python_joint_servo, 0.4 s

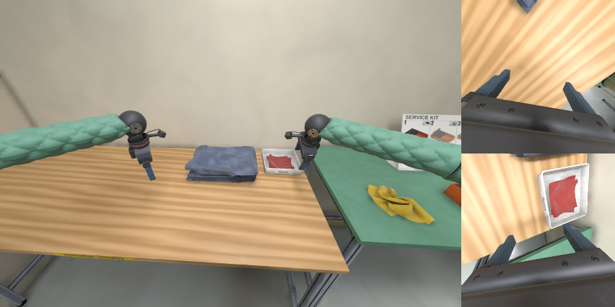R joints 84 54 -85 109 68 -77 -34, 826 -276 995, 38 0 -92, 92 0 38, 97. L joints 90 66 -91 115 86 -85 -11, 707 368 1002, 9 0 -100, -87 -49 -8, 109. Torso joints 674. Base. Head 3 33. Camera 152 6 1453, 83 4 -55, 5 -100 0
right.servo_j([1.465, 0.950, -1.492, 1.898, 1.181, -1.349, -0.588])
right.gripper.move(0.097)
left.servo_j([1.577, 1.153, -1.594, 2.012, 1.493, -1.489, -0.193])
left.gripper.move(0.109)
torso.move(0.674)
base.move(0.000, 0.000, 0.000)
head.move(0.052, 0.574)

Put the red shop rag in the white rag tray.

right.servo_j([1.499, 1.048, -1.486, 2.033, 1.303, -1.441, -0.574])
right.gripper.move(0.110)
left.servo_j([1.578, 1.152, -1.593, 2.011, 1.493, -1.490, -0.193])
